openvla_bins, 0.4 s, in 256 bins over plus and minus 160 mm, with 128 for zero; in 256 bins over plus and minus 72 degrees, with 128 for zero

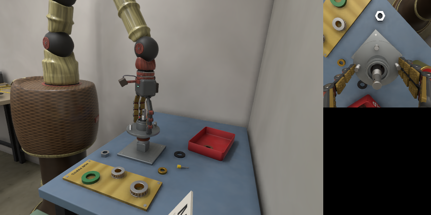R -69 67 695, -6 96 28, -40 -29 87, 107. Base. Camera 378, 6 -96 -28

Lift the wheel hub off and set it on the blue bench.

128 120 125 128 128 128 190 128 128 128
